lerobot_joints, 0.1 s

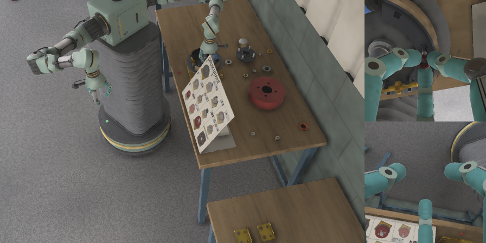R joints 133 75 -109 106 -127 139 28, 379 -451 271, 0 0 -100, -64 77 0, 50, tips 0 -33 147, 29 16 147, -28 17 147. L joints 100 39 -99 100 -116 103 8, 510 197 125, 0 0 -100, 94 -34 0, 9, tips 0 11 146, 12 -7 146, -11 -6 146. Torso joints 332. Base. Camera 1405 -999 1518, -41 45 -80, 74 67 0
{"right_j1.pos": 133.0, "right_j2.pos": 74.8, "right_j3.pos": -109.2, "right_j4.pos": 105.6, "right_j5.pos": -126.6, "right_j6.pos": 138.9, "right_j7.pos": 28.4, "right_grip.pos": 35, "right_thumb_x.pos": 0.0, "right_thumb_y.pos": -32.8, "right_thumb_z.pos": 146.7, "right_index_x.pos": 28.6, "right_index_y.pos": 16.4, "right_index_z.pos": 146.8, "right_middle_x.pos": -28.5, "right_middle_y.pos": 16.8, "right_middle_z.pos": 146.9, "left_j1.pos": 99.5, "left_j2.pos": 38.7, "left_j3.pos": -99.3, "left_j4.pos": 99.6, "left_j5.pos": -115.8, "left_j6.pos": 103.2, "left_j7.pos": 7.8, "left_grip.pos": 6, "left_thumb_x.pos": 0.0, "left_thumb_y.pos": 10.9, "left_thumb_z.pos": 145.8, "left_index_x.pos": 11.9, "left_index_y.pos": -6.8, "left_index_z.pos": 145.8, "left_middle_x.pos": -10.9, "left_middle_y.pos": -6.5, "left_middle_z.pos": 145.8, "t1.pos": 332.4, "forward.pos": 0.0, "left.pos": 0.0, "turn_left.pos": 0.0}

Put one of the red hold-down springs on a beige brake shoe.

{"right_j1.pos": 133.0, "right_j2.pos": 74.8, "right_j3.pos": -109.2, "right_j4.pos": 105.6, "right_j5.pos": -126.6, "right_j6.pos": 138.9, "right_j7.pos": 28.4, "right_grip.pos": 35, "right_thumb_x.pos": 0.0, "right_thumb_y.pos": -32.6, "right_thumb_z.pos": 146.7, "right_index_x.pos": 28.3, "right_index_y.pos": 16.8, "right_index_z.pos": 146.9, "right_middle_x.pos": -28.0, "right_middle_y.pos": 16.8, "right_middle_z.pos": 146.9, "left_j1.pos": 99.5, "left_j2.pos": 38.8, "left_j3.pos": -99.3, "left_j4.pos": 99.5, "left_j5.pos": -115.8, "left_j6.pos": 103.1, "left_j7.pos": 7.7, "left_grip.pos": 0, "left_thumb_x.pos": 0.0, "left_thumb_y.pos": 1.6, "left_thumb_z.pos": 140.8, "left_index_x.pos": -0.7, "left_index_y.pos": 0.4, "left_index_z.pos": 138.5, "left_middle_x.pos": 0.8, "left_middle_y.pos": 0.4, "left_middle_z.pos": 138.9, "t1.pos": 332.4, "forward.pos": -0.1, "left.pos": 0.1, "turn_left.pos": 0.0}
